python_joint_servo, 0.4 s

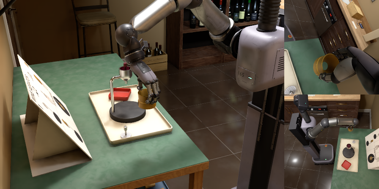R joints 139 0 11 71 23 -73 -104, 524 -40 202, 3 -14 -99, -25 96 -14, 51, tips 13 10 105, 18 73 105, 3 73 105, -11 66 102. Torso joints 770. Base. Camera 978 755 666, -43 -78 -45, -87 49 -3
arm.servo_j([2.421, 0.001, 0.186, 1.247, 0.394, -1.266, -1.815])
arm.gripper.move(0.051)
arm.move_thumb(0.013, 0.010, 0.105)
arm.move_index(0.018, 0.073, 0.105)
arm.move_middle(0.003, 0.073, 0.105)
arm.move_ring(-0.011, 0.066, 0.102)
torso.move(0.770)
base.move(0.000, 0.000, 0.000)

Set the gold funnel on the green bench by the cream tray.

arm.servo_j([2.199, 0.014, 0.196, 1.336, 0.402, -0.983, -1.955])
arm.gripper.move(0.036)
arm.move_thumb(0.016, 0.050, 0.091)
arm.move_index(0.017, 0.046, 0.100)
arm.move_middle(0.003, 0.058, 0.103)
arm.move_ring(-0.011, 0.063, 0.101)
